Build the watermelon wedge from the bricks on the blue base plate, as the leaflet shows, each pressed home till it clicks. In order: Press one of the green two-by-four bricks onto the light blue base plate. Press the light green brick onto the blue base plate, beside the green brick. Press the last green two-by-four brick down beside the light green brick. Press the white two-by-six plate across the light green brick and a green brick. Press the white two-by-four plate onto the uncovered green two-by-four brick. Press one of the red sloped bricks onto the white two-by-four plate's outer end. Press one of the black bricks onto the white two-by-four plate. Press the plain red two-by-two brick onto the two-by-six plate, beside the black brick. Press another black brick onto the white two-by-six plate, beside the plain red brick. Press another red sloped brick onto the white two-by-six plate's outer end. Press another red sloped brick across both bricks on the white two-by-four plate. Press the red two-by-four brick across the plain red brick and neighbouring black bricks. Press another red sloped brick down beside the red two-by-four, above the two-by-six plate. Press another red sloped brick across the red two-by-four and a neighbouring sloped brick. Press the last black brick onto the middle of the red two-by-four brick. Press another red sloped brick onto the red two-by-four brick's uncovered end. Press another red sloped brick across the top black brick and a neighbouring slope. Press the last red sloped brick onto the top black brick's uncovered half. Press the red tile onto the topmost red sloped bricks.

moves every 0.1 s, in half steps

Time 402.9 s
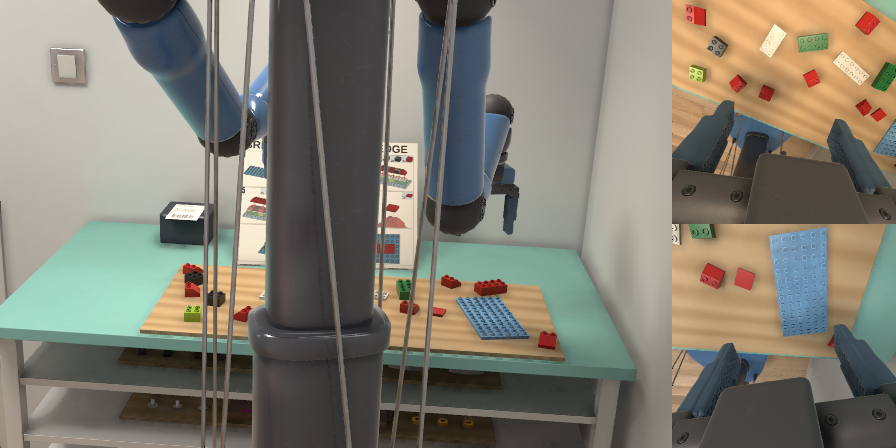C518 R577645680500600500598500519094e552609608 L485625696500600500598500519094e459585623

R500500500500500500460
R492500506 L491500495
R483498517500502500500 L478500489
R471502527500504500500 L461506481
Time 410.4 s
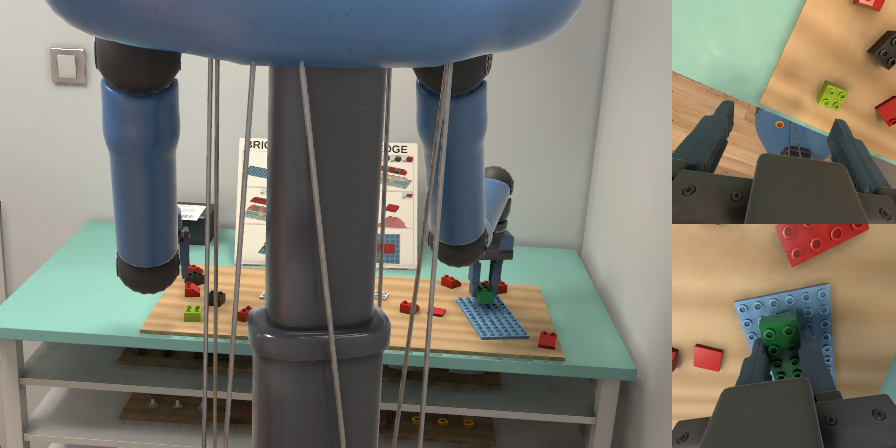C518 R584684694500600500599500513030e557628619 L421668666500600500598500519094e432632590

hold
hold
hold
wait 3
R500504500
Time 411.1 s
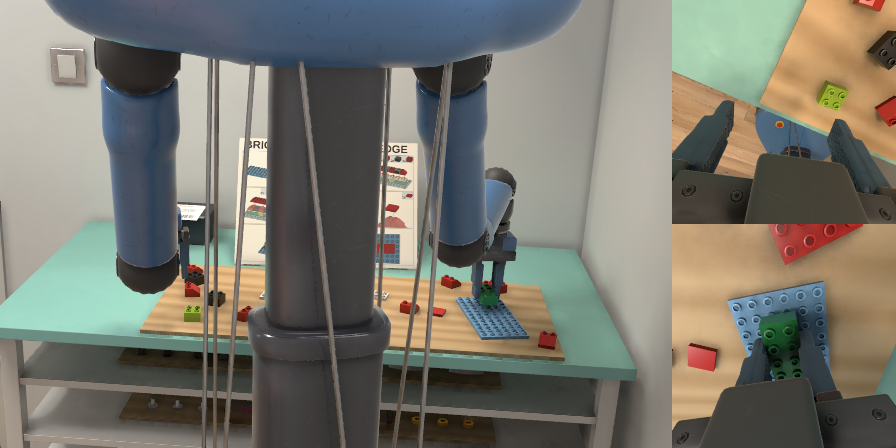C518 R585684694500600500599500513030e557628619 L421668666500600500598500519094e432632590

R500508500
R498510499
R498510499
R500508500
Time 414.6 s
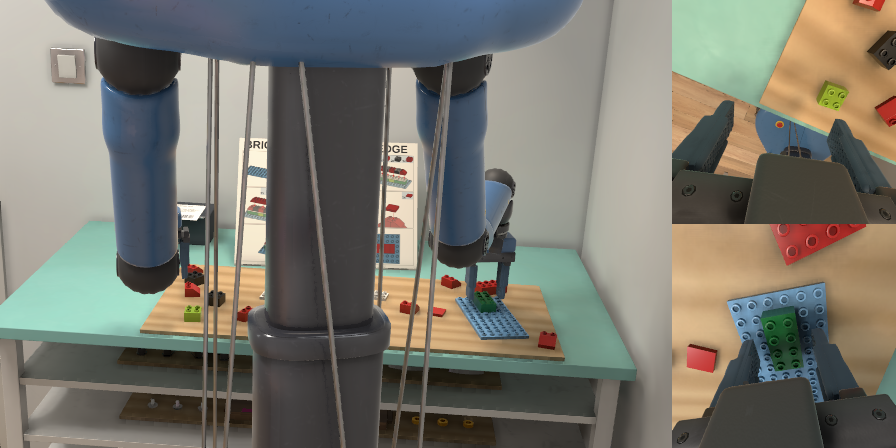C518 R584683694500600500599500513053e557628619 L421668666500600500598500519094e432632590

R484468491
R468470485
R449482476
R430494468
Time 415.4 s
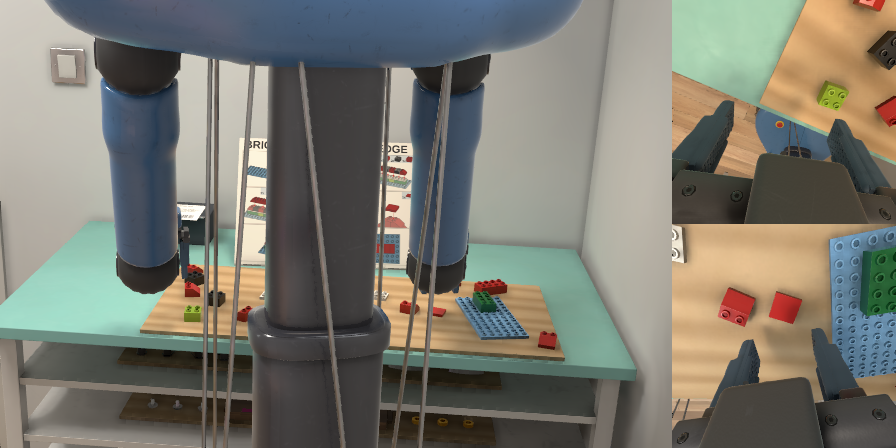C518 R556677681501600500599499515053e545635603 L421668666500600500598500519094e432632590

R391502449500498503500
R391502449499496502500
R389500447
R391500449
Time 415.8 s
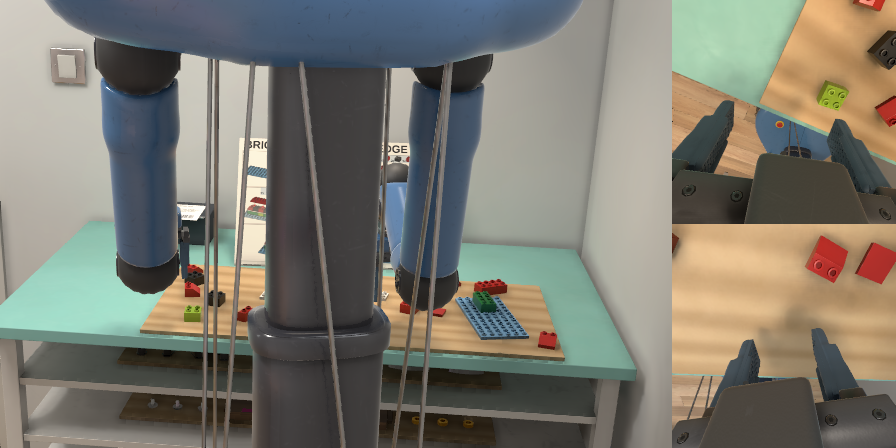C518 R531677669501600500599499517053e541637592 L421668666500600500598500519094e432632590

R391502449500498503500
R389502450
R389504450499498502500
R392506450499498502500
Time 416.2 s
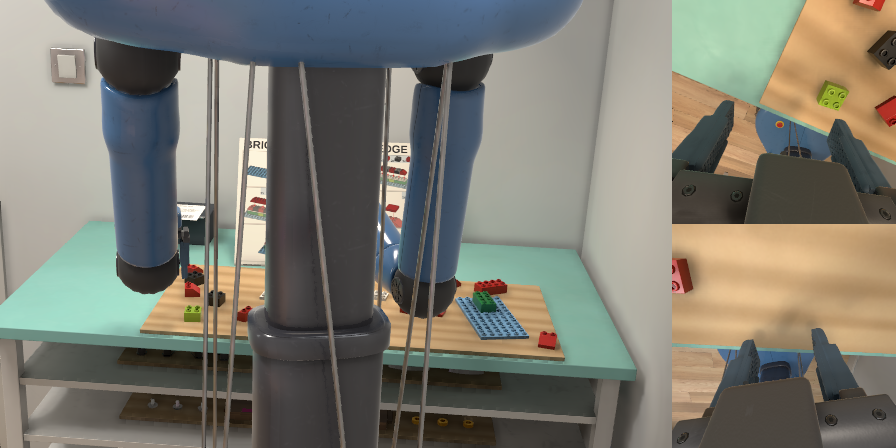C518 R507678658501600500598499518053e539637587 L421668666500600500598500519094e432632590

R405508456
R421508465500498503500
R440506474
R458506481
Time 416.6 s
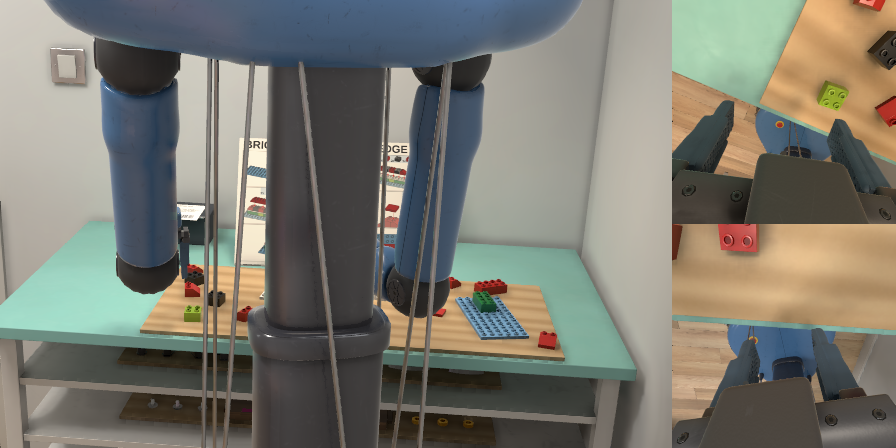C518 R489679649501600500598499519053e537637587 L421668666500600500598500519094e432632590

R478504491
R493502499
hold
hold
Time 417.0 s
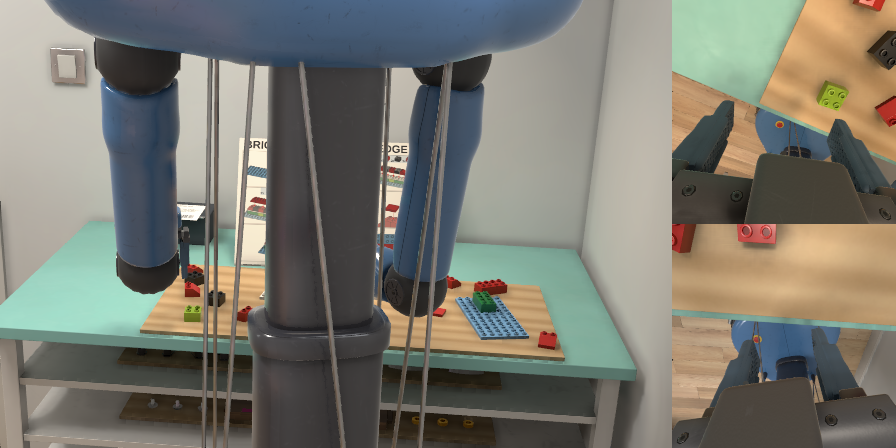C518 R487680648500600500598500519053e537637588 L421668666500600500598500519094e432632590

hold
B503506498
B508516494
B513527490
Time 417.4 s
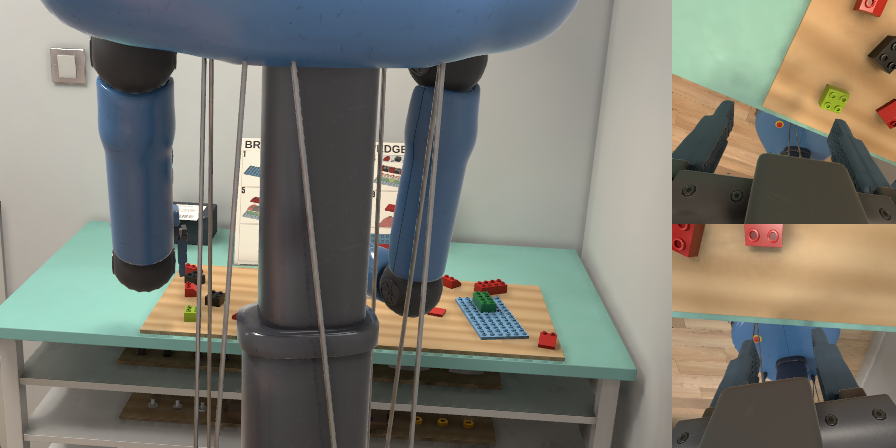C518 R484680649499600500598501518053e534637588 L419668668499600500598501518094e429632591

B518536487
B523545484
B526550482
B527554480
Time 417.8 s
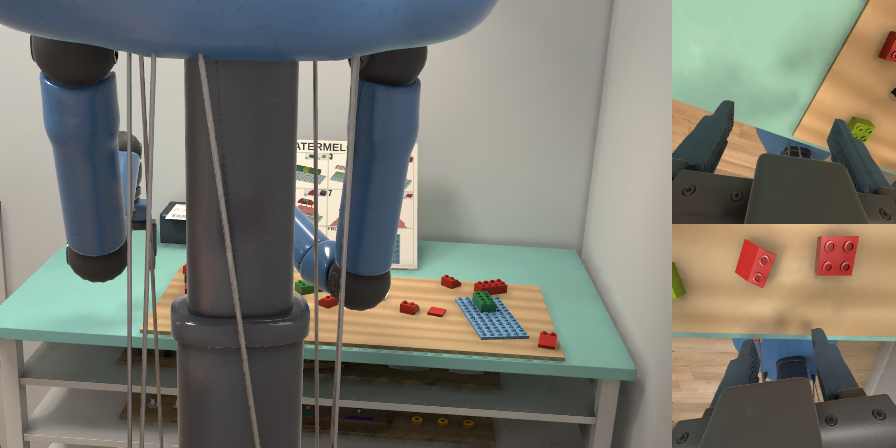C518 R466680657500600500599500513053e515637592 L402668678500600500599500513094e411632600

B528555479
B528555479
B527551481
B524546483
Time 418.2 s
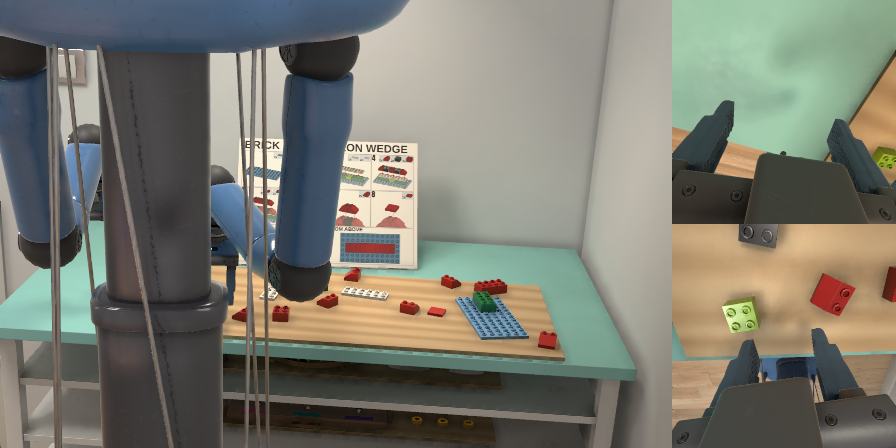C518 R447680666500600500600500507053e491637599 L384668692500600500600500507094e388632613

B520539485
B515530488
B509520493
L507496495 B504509497
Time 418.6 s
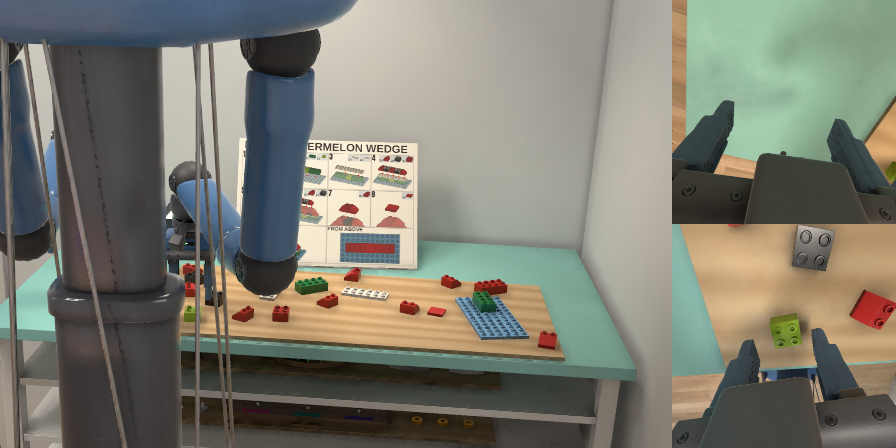C518 R437680671500600500600500504053e478637603 L375669699500600500600500504094e375632621

hold
hold
hold
hold
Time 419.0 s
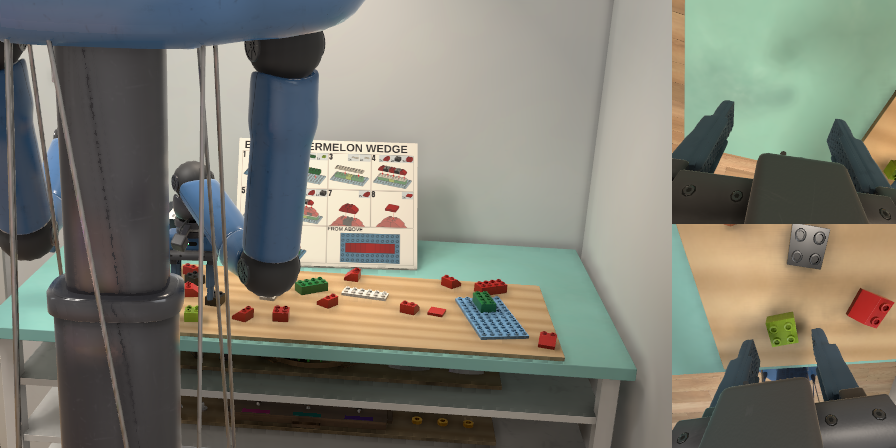C518 R438680670500600500600500503053e478637603 L377668698500600500600500504094e375632621

hold
hold
hold
hold
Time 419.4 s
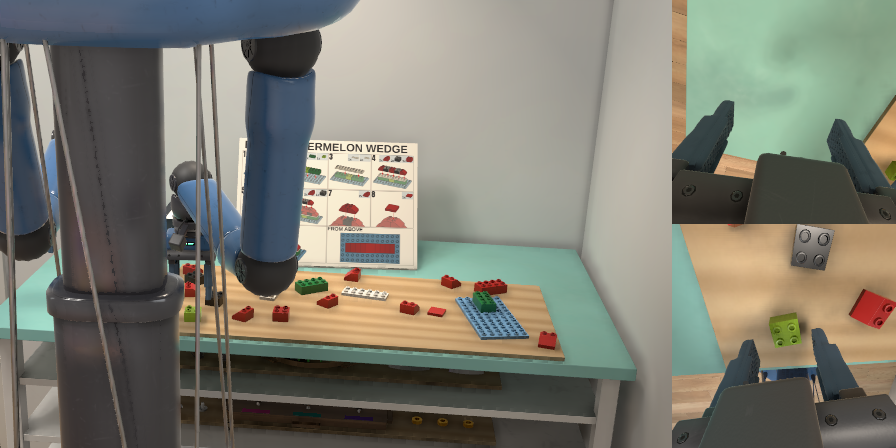C518 R438680671500600500600500504053e478637603 L376668698500600500600500504094e375632622

R501506498
R500514500500498500500
R500522500
R500526500
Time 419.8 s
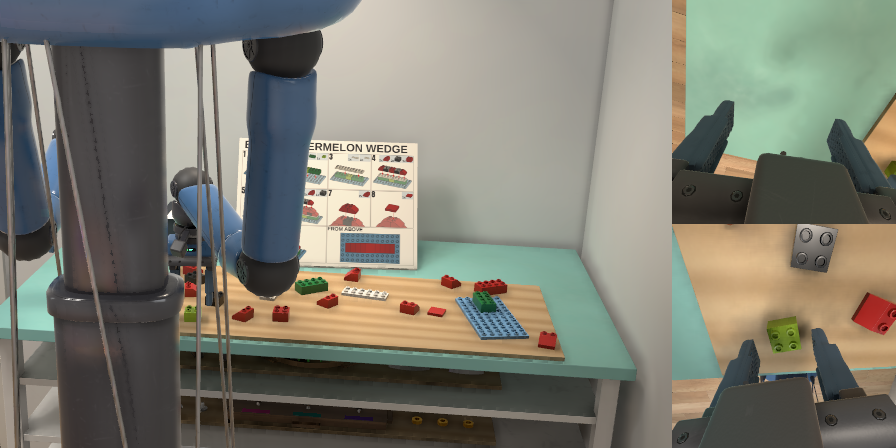C518 R438684671500600500600500504053e478637603 L376668698500600500600500504094e375632621

R500528500
R500526500500498500500
R501518498
R500512500
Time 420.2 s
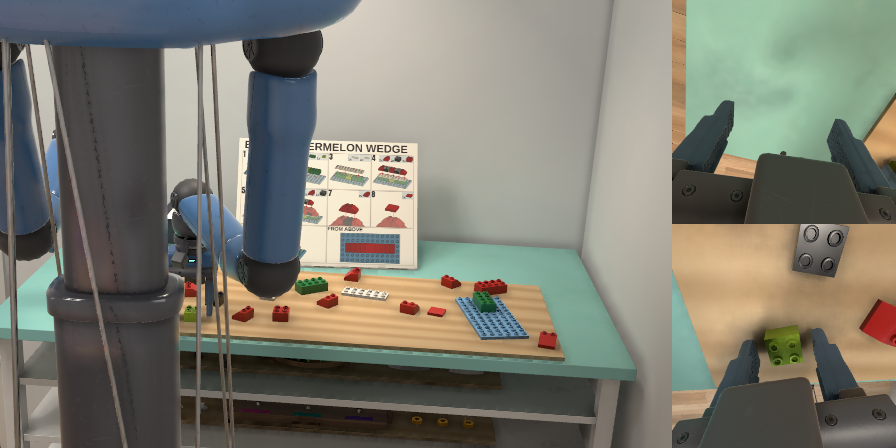C518 R438689670500600500600500505053e478637602 L376668698500600500600500504094e375632621

R500506500
hold
R500500500500500500460
R500500500500500500460
R500498500500500500460
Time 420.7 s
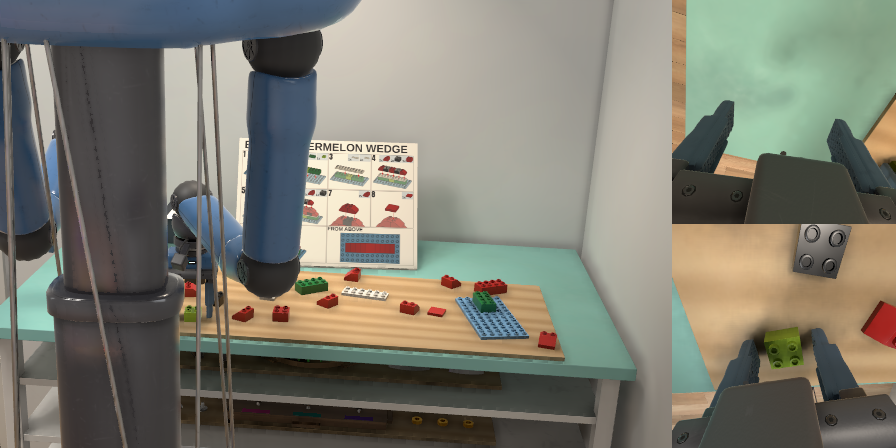C518 R438690671500600500600500505053e478637602 L376668698500600500600500504094e375632621

hold
R500500500500500500460
R500500500500500500466
hold
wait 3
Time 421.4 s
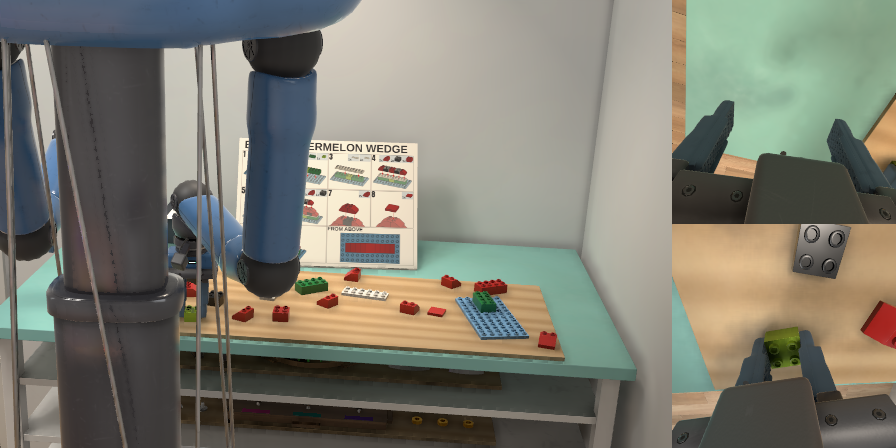C518 R438689671500600500600500505030e478637602 L376668698500600500600500504094e375632621

R517486502
R538470502
R558458503
R575452505500498500500
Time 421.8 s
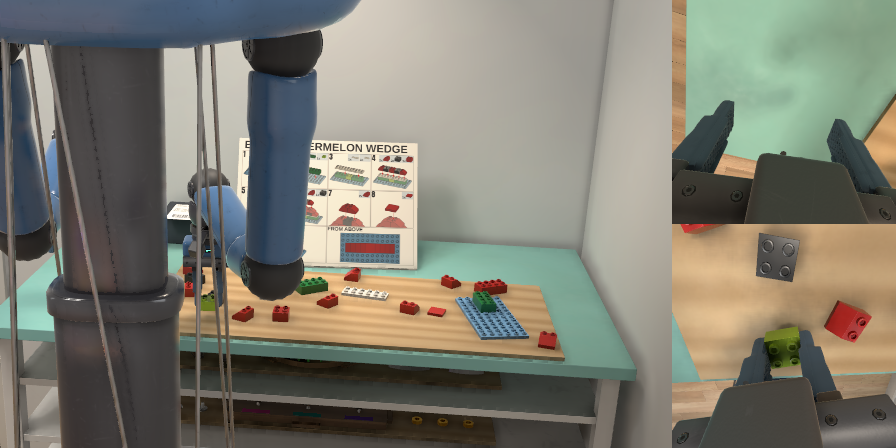C518 R448682671499600500600501506030e480637600 L376668698500600500600500504094e375632621

R598450507
R615452508
R621466508500498497500
R622480509
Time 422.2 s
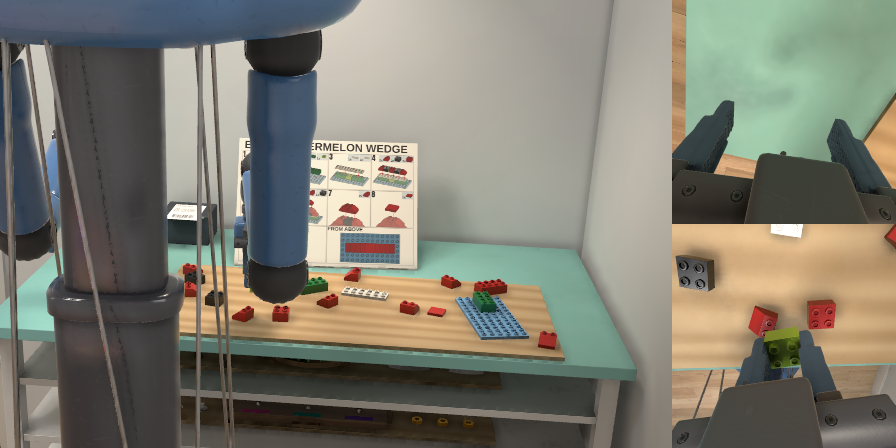C518 R473673673499600500600501507030e482637597 L376668698500600500600500504094e375632621

R622490509
R622496509500498497500
R622498509
R622500509
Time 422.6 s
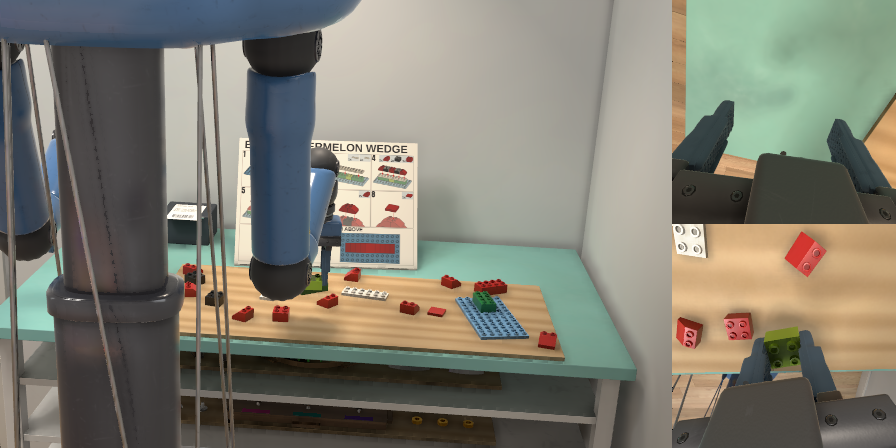C518 R499672675499600500600501508030e483637600 L376668698500600500600500504094e375632621

R621500511500498497500
R622500509
R622500509501498498500
R624500511
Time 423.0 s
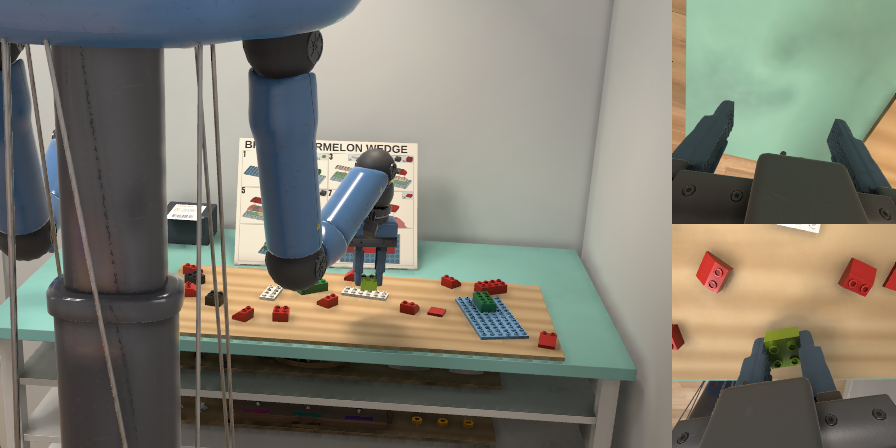C518 R526673678499600501600501510030e489636608 L376668698500600500600500504094e375632621

R624498511500498497500
R622498509
R622500509
R622502509500498497500
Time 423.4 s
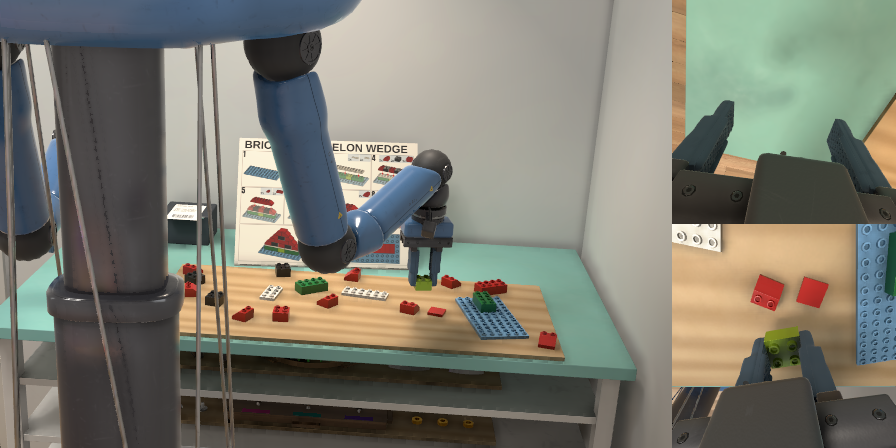C518 R553673680499600500599501511030e502632619 L376668698500600500600500504094e375632621

R622508509
R620518509
R607522509501498498500
R587522507
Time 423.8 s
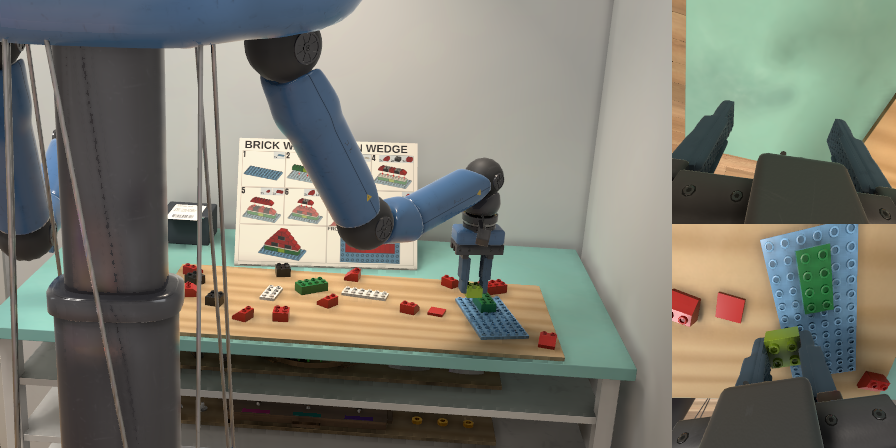C518 R578677682499600500599501512030e517624627 L376668698500600500600500504094e375632621

R564522506
R544520504
R523512501
hold
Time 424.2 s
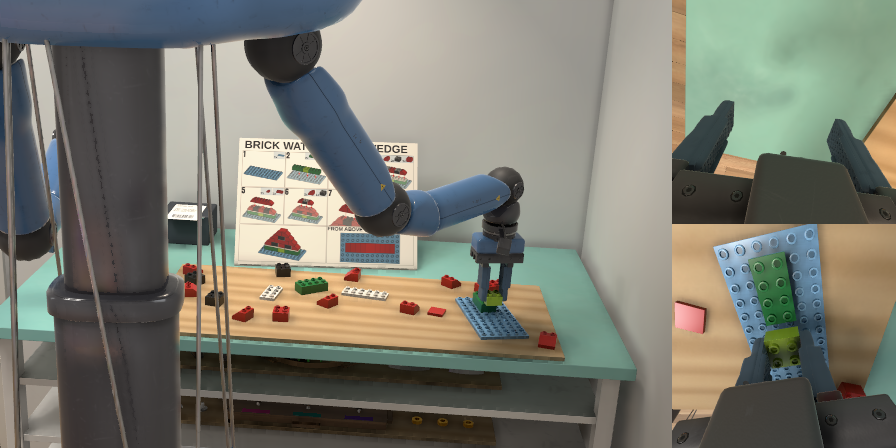C518 R586680682500600500599500512030e525619630 L376668698500600500600500504094e375632621

hold
hold
hold
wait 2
R500504500
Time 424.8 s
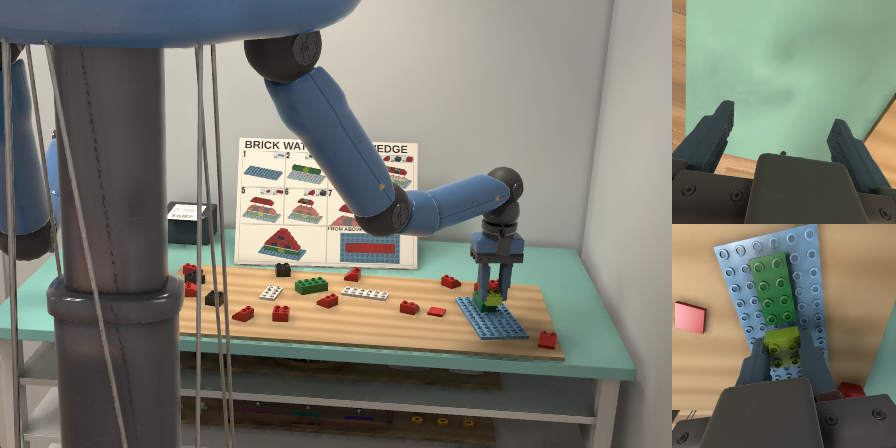C518 R586680682500600500599500512030e525619630 L376668698500600500600500504094e375632621

R500510500500498500500
R500512500
R503514500
R502514501
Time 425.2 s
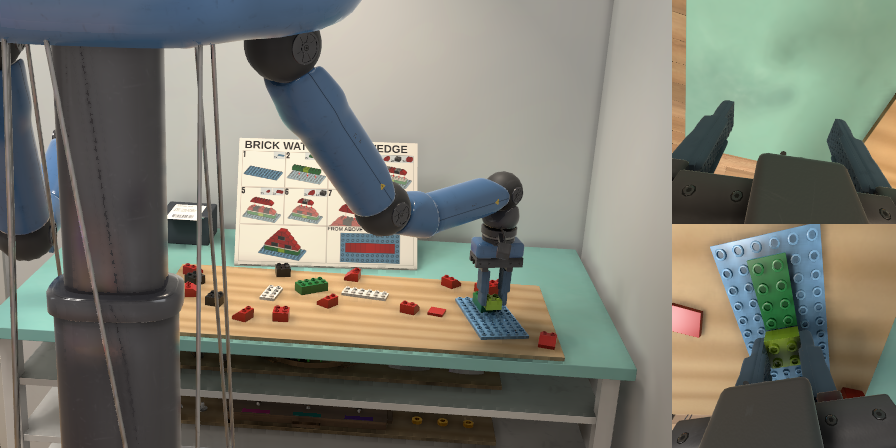C518 R586683682500600500599500513030e525619631 L376668698500600500600500504094e375632621

R499514502
R499514502
R500512500
R500510500
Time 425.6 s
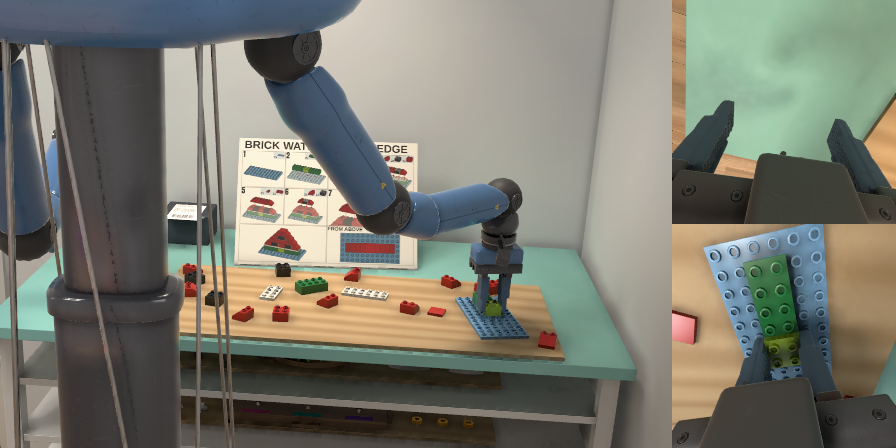C518 R586686682500600500599500513030e525618631 L376668698500600500600500504094e375632621

R500510500
R500512500
R500518500
R500522500
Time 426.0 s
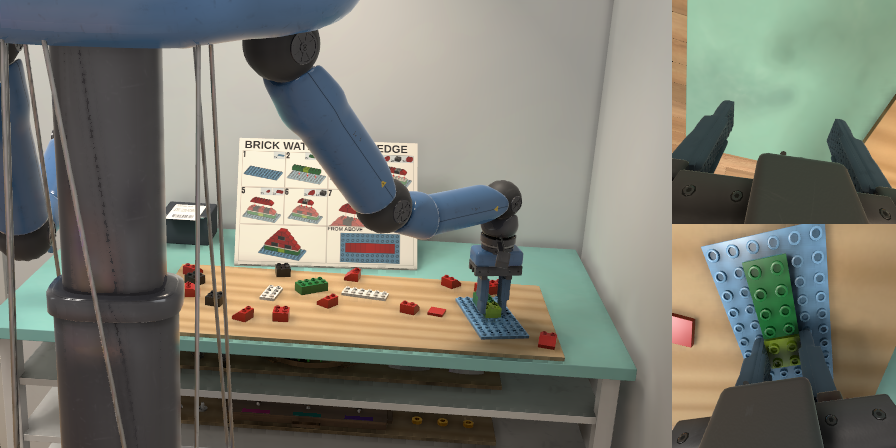C518 R586687683500600501599499513030e526618631 L376668698500600500600500504094e375632621

R500524500
hold
hold
R498516499
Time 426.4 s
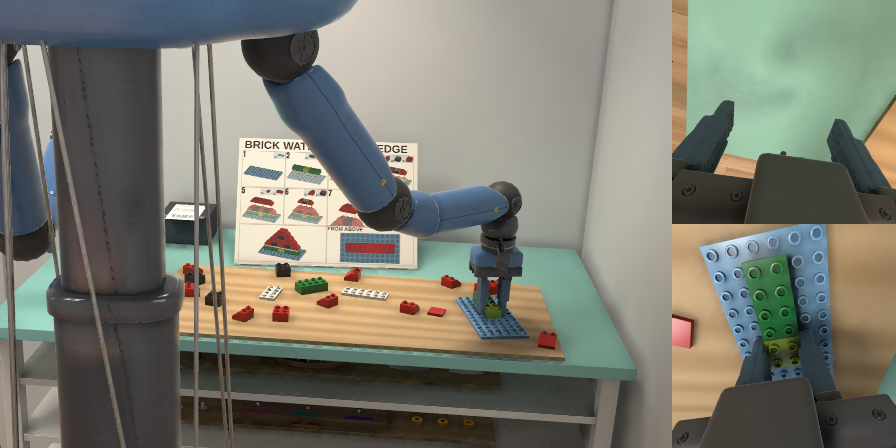C518 R586688683500600500599500513030e526617632 L376668698500600500600500504094e375632621

R498512499
R498508499
R498504499
hold
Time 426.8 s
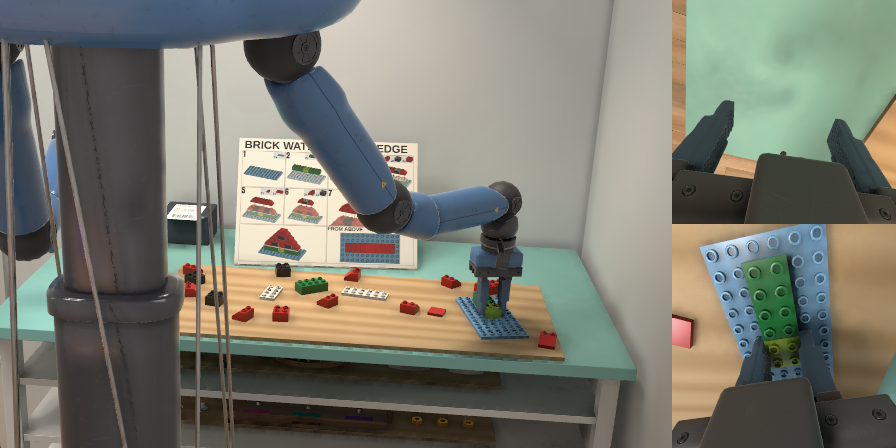C518 R586688683500600500599500513030e525618631 L376668698500600500600500504094e375632621

hold
R500504500500500500523
hold
hold
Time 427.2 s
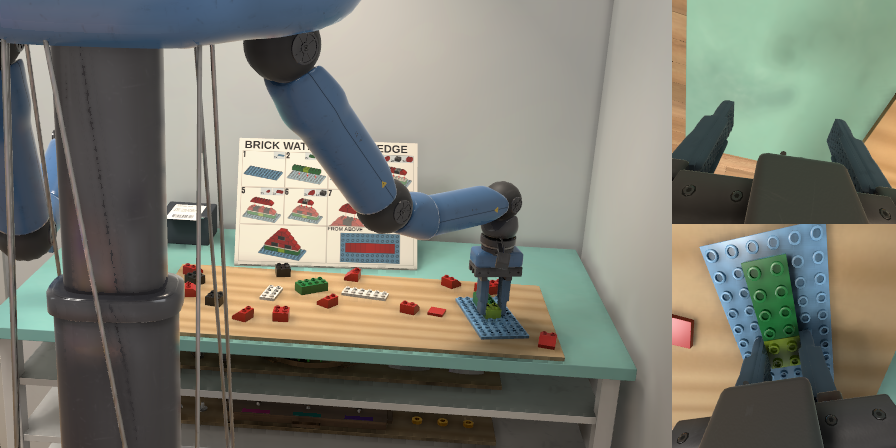C518 R586688683500600500599500513030e526618631 L376668698500600500600500504094e375632622

hold
hold
hold
R498498499
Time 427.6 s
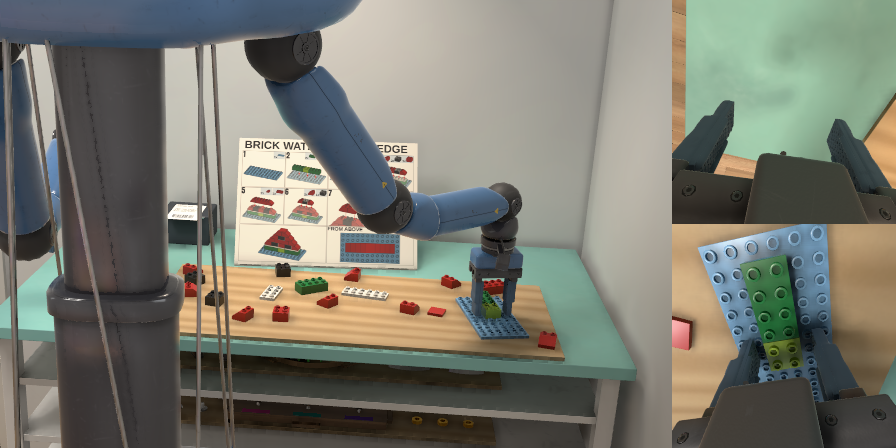C518 R586688683500600500599500513053e525618631 L376668698500600500600500504094e375632622

hold
hold
hold
R500486500
R500472500
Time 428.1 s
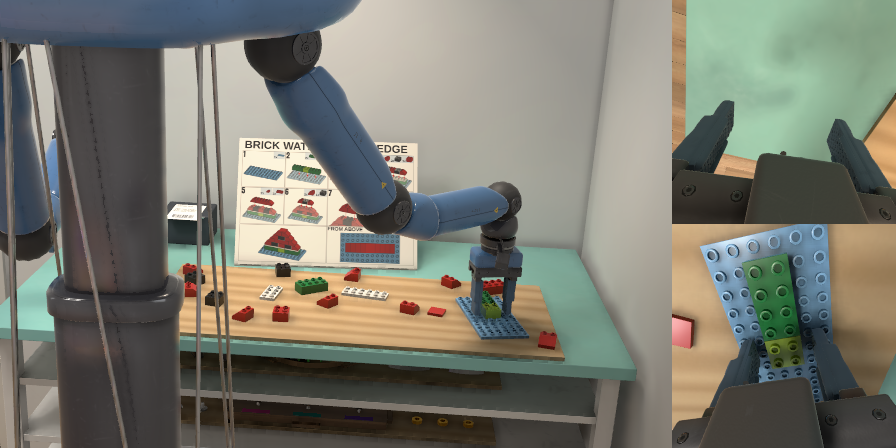C518 R586687683500600500599500513053e525618631 L376668698500600500600500504094e375632621

R500468500
R497468500
R482468505500506500500
R464470511500514500500
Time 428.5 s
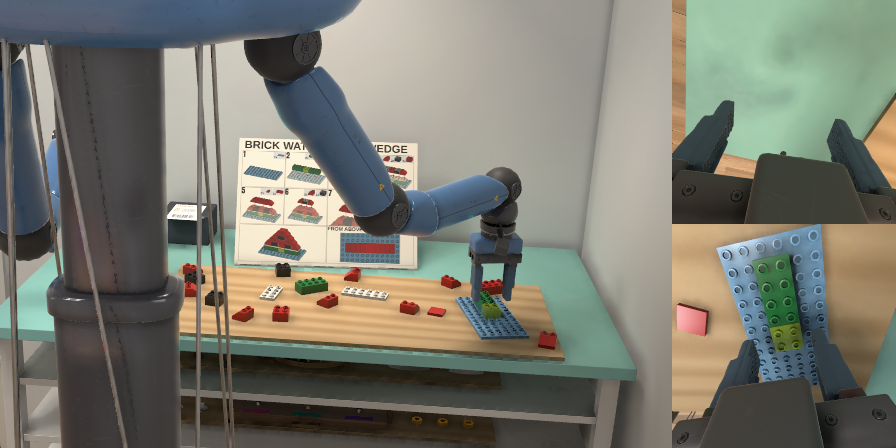C518 R584680683500600500599500511053e523620631 L376668698500600500600500504094e375632621

R444482518499520502500
R425494525499528502500
R406500531500536500500
R392500535500542500500
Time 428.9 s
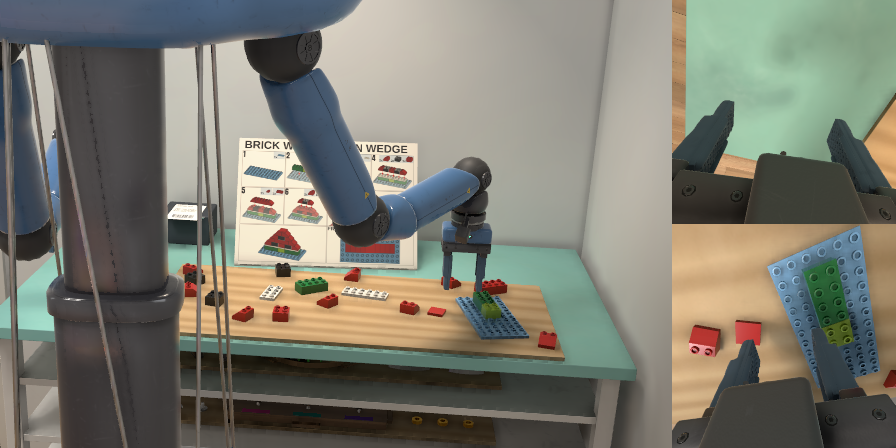C518 R568677688501600500600499490053e514625629 L376668698500600500600500504094e375632621

R385500537502544501500
R383500539502544501500
R385502540499544502500
R386500538499544502500
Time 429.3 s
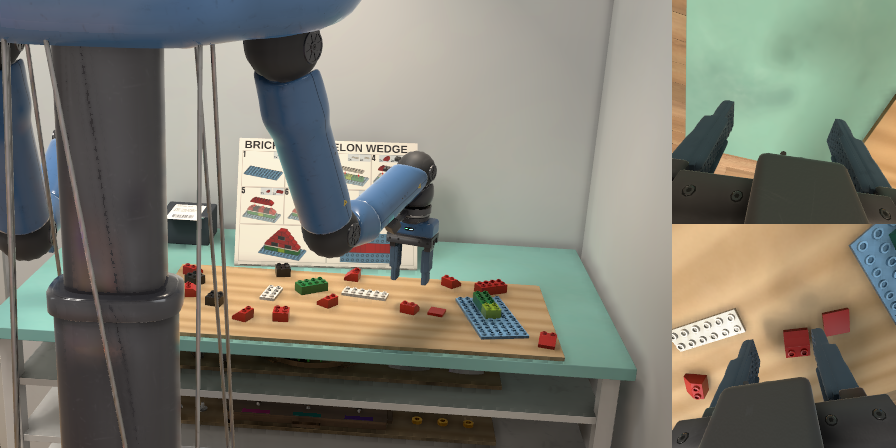C518 R542678697501600500590499457053e502629628 L376668698500600500600500504094e375632622

R385500537502544501500
R385500540502544501500
R386504538500544503500
R388506537500542503500
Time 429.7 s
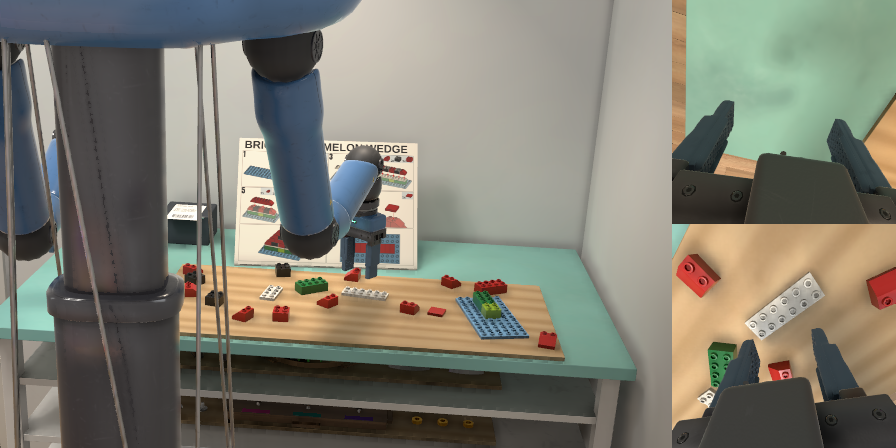C518 R517678705501600500571500429053e493630630 L376668698500600500600500504094e375632622

R401506533502538501500
R420506528500532500500
R439508521500524500500
R458508514502516501500
